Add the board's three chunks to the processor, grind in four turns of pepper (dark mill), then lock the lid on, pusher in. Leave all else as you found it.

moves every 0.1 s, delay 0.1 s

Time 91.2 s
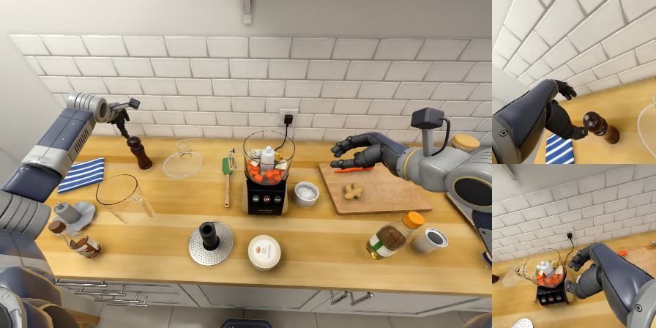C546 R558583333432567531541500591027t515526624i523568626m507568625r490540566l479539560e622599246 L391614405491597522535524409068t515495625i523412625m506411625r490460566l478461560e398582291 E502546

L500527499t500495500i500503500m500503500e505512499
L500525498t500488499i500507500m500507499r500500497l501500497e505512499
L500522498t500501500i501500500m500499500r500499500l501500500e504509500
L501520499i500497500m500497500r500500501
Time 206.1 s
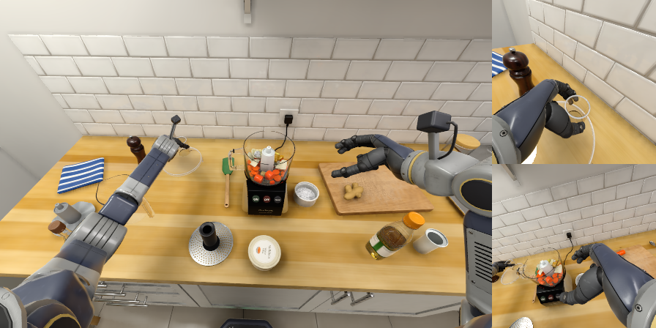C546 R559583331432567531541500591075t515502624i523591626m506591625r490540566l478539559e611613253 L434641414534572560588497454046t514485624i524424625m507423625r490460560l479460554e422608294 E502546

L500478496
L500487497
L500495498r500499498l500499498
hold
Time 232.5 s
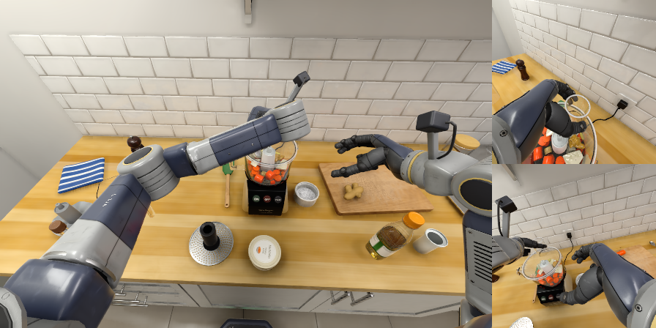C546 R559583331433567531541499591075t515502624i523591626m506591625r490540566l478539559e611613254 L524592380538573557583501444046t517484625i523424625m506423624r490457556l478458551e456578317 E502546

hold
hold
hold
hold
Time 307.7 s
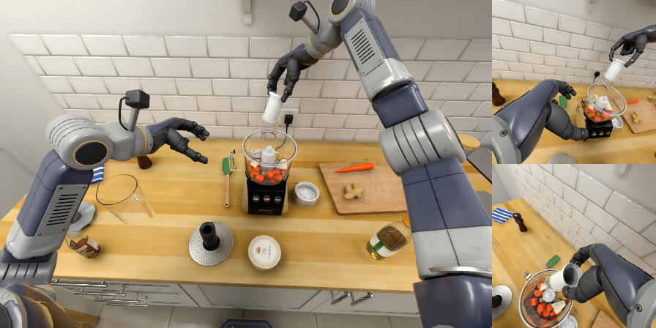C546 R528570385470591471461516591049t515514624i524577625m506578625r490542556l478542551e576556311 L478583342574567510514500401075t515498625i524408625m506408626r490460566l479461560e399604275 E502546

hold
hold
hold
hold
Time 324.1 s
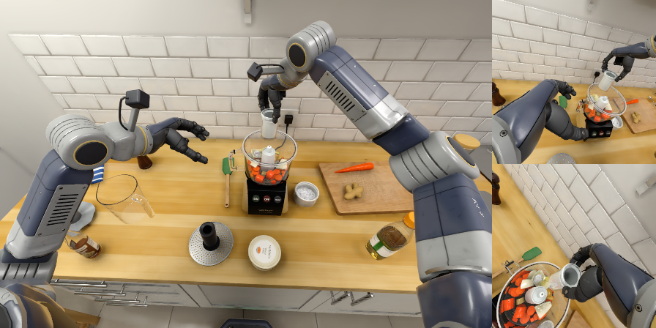C546 R522583380504600503464499593049t515514625i524576625m506578626r490543556l478542551e585565309 L478583343574567510514500401075t515498625i524408625m506408626r490460566l479461560e399604275 E502546

R500499498
hold
Rt501515498
hold
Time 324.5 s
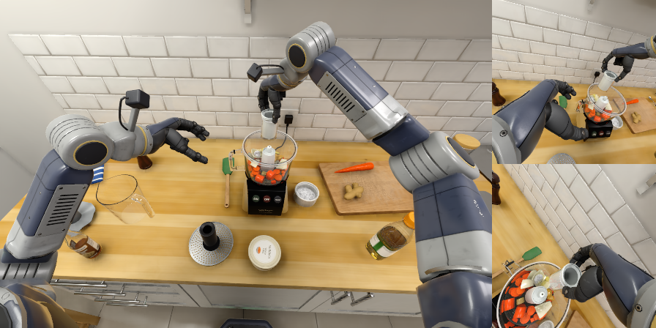C546 R522583380504600503464499593049t515514625i524576625m506578626r490543556l478542551e585565309 L478583343574567510514500401075t515498625i524408625m506408626r490460566l479461560e399604275 E502546

hold
hold
hold
hold
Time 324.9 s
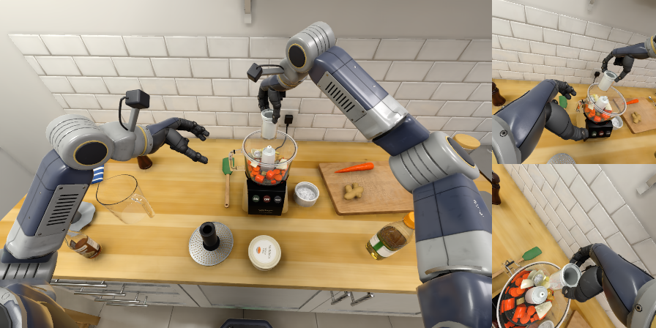C546 R522583380504600503463499593049t516514625i524576625m506578626r490543556l478542551e585565309 L478583343574567510514500401075t515498625i524408625m506408626r490460566l479461560e399604275 E502546

hold
hold
hold
hold
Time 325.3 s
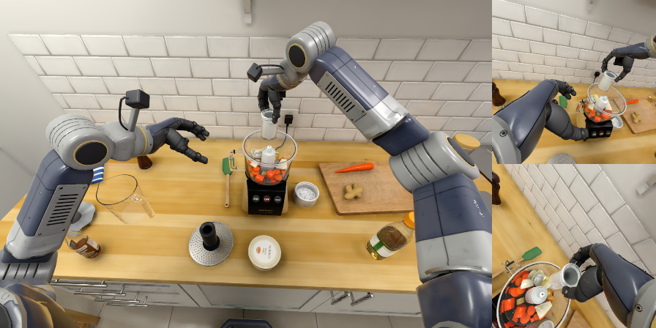C546 R522583380504600503463499593049t516514625i524576625m506578626r490543556l478542551e585565309 L478583343574567510514500401075t515498625i524408625m506408626r490460566l479461560e399604275 E502546

hold
hold
hold
hold
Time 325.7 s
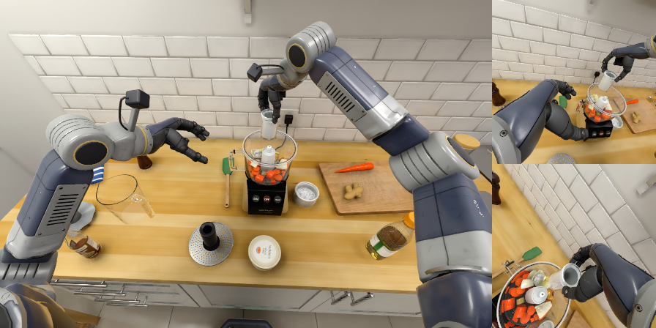C546 R522583380504600503463499593049t516514625i524576625m506578626r490543556l478542551e585565309 L478583343574567510514500401075t515498625i524408625m506408626r490460566l479461560e399604275 E502546

hold
hold
hold
hold
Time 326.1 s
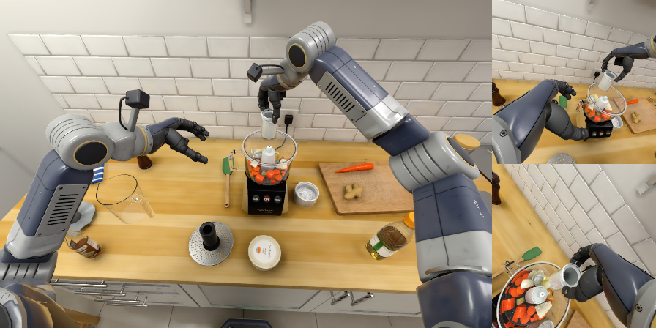C546 R522583380504600503463499593049t516514625i524576625m506578626r490543556l478542551e585565309 L478583343574567510514500401075t515498625i524408625m506408626r490460566l479461560e399604275 E502546

hold
hold
hold
hold
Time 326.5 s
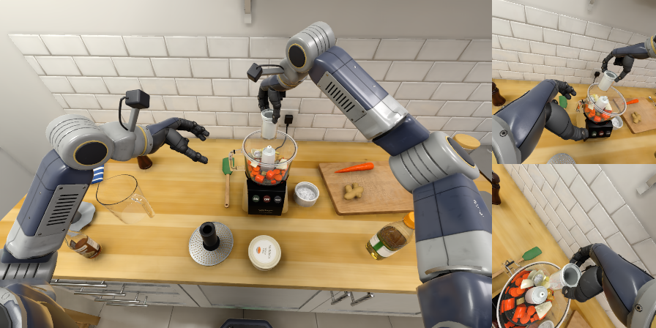C546 R522583380504600503463499593049t516514625i524576625m506578626r490543556l478542551e585565309 L478583343574567510514500401075t515498625i524408625m506408626r490460566l479461560e399604275 E502546

hold
hold
hold
hold
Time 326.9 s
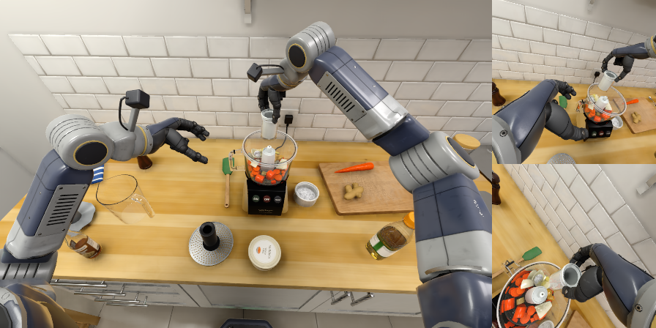C546 R522583380504600503463499593049t516514625i524576625m506578626r490543556l478542551e585565309 L478583343574567510514500401075t515498625i524408625m506408626r490460566l479461560e399604275 E502546

hold
hold
hold
hold
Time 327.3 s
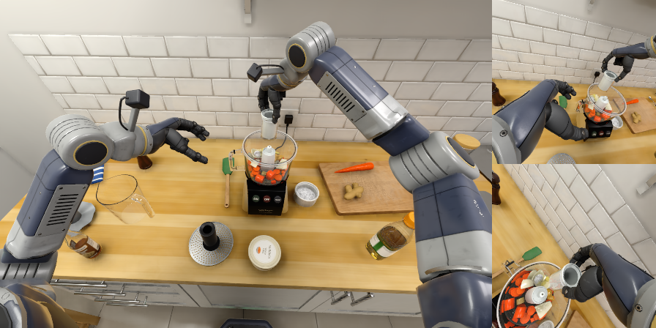C546 R522583380504600503463499593049t516514625i524576625m506578626r490543556l478542551e585565309 L478583343574567510514500401075t515498625i524408625m506408626r490460566l479461560e399604275 E502546

hold
hold
hold
hold
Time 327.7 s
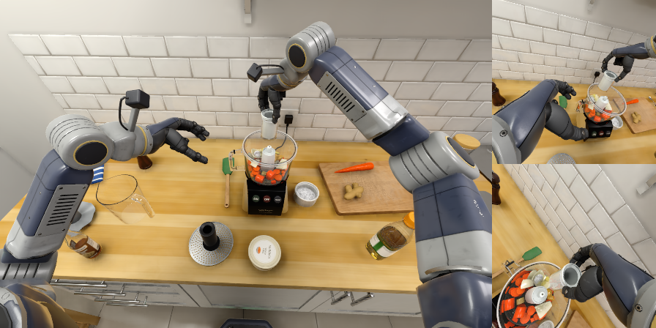C546 R522583380504600503463499593049t516514625i524576625m506578626r490543556l478542551e585565309 L478583343574567510514500401075t515498625i524408625m506408626r490460566l479461560e399604275 E502546

hold
hold
hold
hold
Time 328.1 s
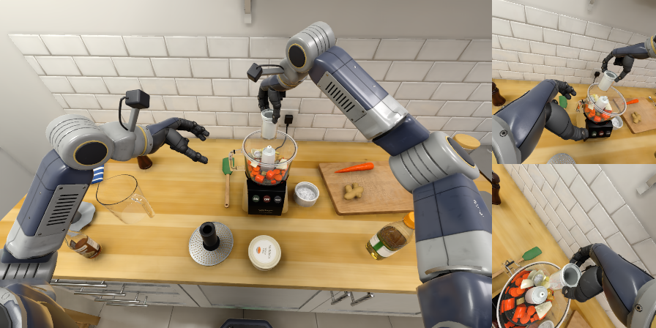C546 R522583380504600503463499593049t516514625i524576625m506578626r490543556l478542551e585565309 L478583343574567510514500401075t515498625i524408625m506408626r490460566l479461560e399604275 E502546

hold
hold
hold
hold
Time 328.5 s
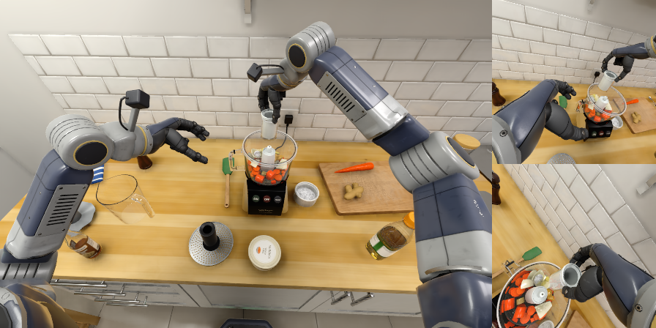C546 R522583380504600503463499593049t516514625i524576625m506578626r490543556l478542551e585565309 L478583343574567510514500401075t515498625i524408625m506408626r490460566l479461560e399604275 E502546

hold
hold
hold
hold
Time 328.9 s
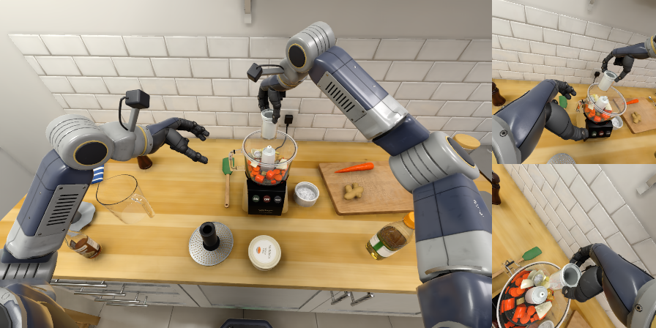C546 R522583380504600503463499593049t516514625i524576625m506578626r490543556l478542551e585565309 L478583343574567510514500401075t515498625i524408625m506408626r490460566l479461560e399604275 E502546

hold
hold
hold
hold
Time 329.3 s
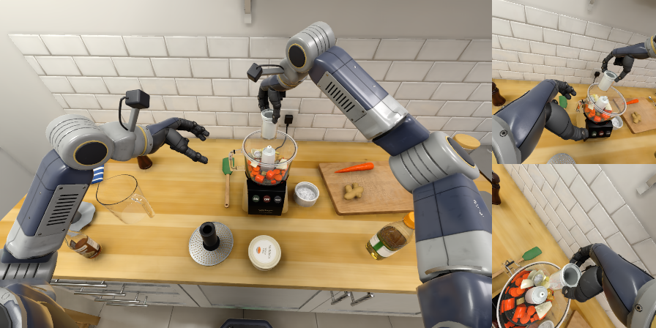C546 R522583380504600503463499593049t516514625i524576625m506578626r490543556l478542551e585565309 L478583343574567510514500401075t515498625i524408625m506408626r490460566l479461560e399604275 E502546

hold
hold
hold
hold
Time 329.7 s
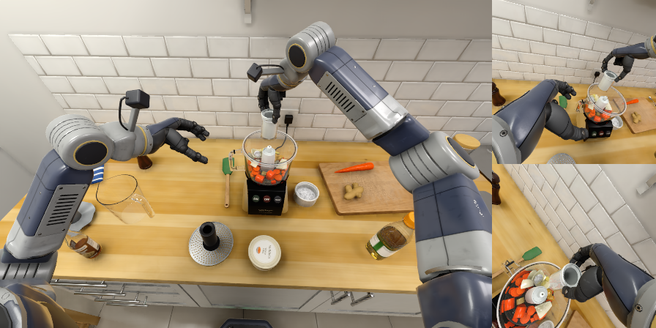C546 R522583380504600503463499593049t516514625i524576625m506578626r490543556l478542551e585565309 L478583343574567510514500401075t515498625i524408625m506408626r490460566l479461560e399604275 E502546

hold
hold
hold
hold
